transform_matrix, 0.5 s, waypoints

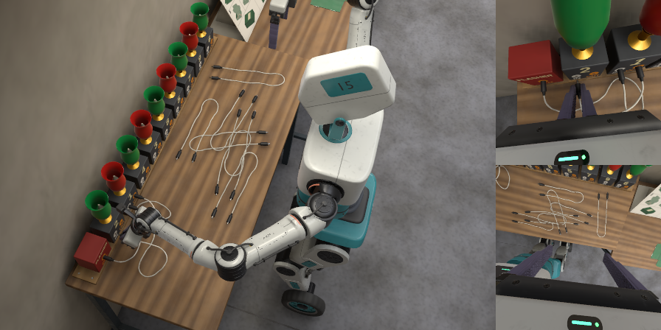R 335 -286 485, 0 0 -100, 0 -100 0, 128. L 656 397 62, 47 -2 -88, -4 -100 0, 12. Base. Camera 103 968 1804, 12 -48 -87, -96 -29 3
right matrix: 1.000 0.000 0.000 0.335 0.000 -1.000 0.000 -0.286 0.000 0.000 -1.000 0.485; gripper: 0.128
left matrix: 0.882 -0.039 0.470 0.656 -0.036 -0.999 -0.015 0.397 0.470 -0.003 -0.883 0.062; gripper: 0.012
base: 0.000 0.000 0.000

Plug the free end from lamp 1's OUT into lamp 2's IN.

left matrix: 0.882 -0.038 0.470 0.678 -0.035 -0.999 -0.014 0.397 0.470 -0.004 -0.883 0.061; gripper: 0.000
